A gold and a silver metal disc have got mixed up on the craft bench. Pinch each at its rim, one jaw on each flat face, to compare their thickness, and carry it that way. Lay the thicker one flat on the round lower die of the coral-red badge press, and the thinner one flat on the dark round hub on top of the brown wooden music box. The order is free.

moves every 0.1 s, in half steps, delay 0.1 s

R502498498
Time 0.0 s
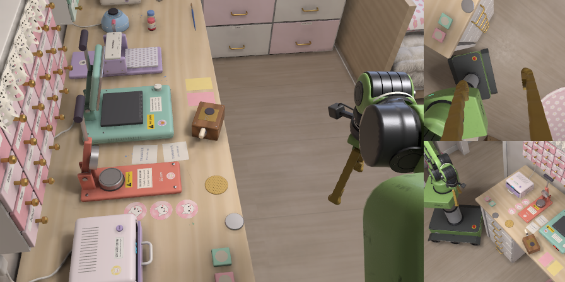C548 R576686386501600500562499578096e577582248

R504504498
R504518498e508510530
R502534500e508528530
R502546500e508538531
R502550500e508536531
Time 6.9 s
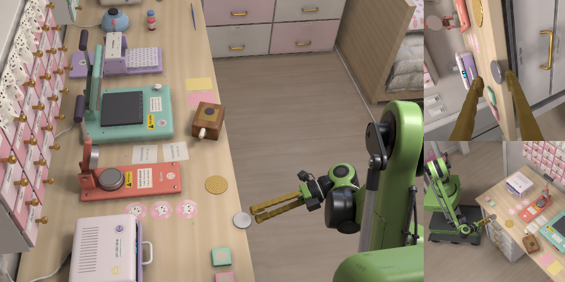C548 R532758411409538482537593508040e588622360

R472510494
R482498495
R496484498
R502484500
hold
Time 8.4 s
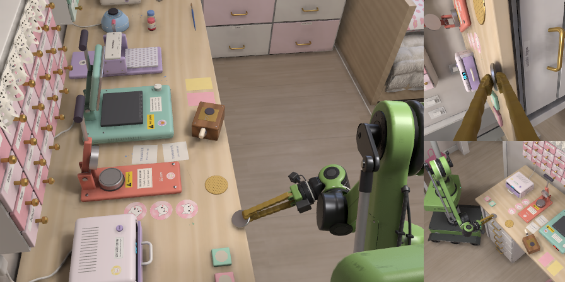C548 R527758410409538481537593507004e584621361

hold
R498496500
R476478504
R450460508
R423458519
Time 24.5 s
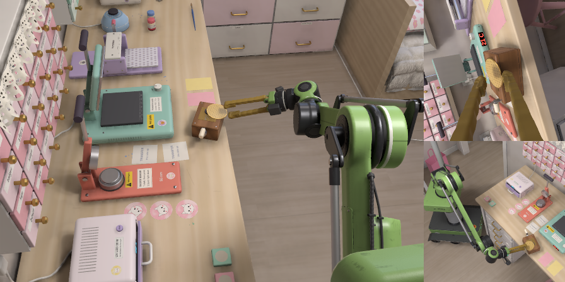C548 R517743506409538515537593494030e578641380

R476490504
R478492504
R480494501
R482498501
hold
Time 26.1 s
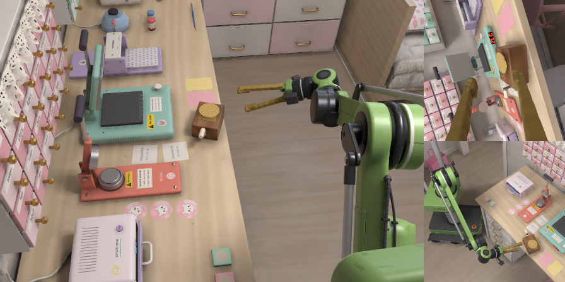C548 R529730504409538516537593494068e584634374

hold
hold
hold
hold
hold
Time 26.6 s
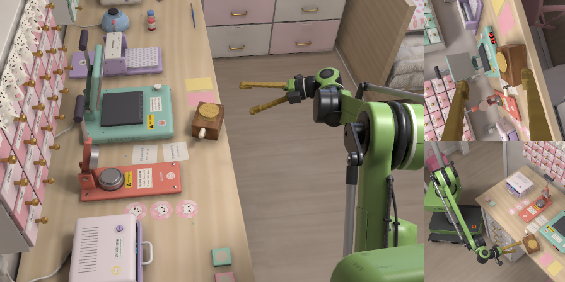C548 R530730504409538516537593494095e584634373

hold
hold
hold
hold
hold
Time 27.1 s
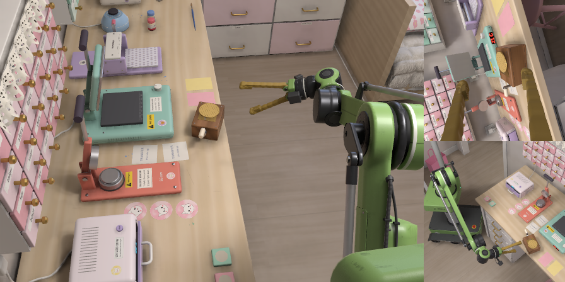C548 R530730504409538516537593494095e584634373

done
